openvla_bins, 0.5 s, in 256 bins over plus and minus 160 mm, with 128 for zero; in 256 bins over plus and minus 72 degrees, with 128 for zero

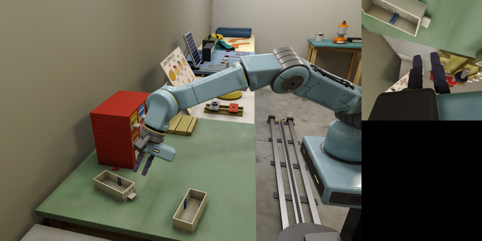R -117 132 732, -39 91 11, 92 38 11, 14. Base. Camera 552, -1 -89 -45

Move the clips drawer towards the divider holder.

102 148 142 95 174 120 52 128 128 128
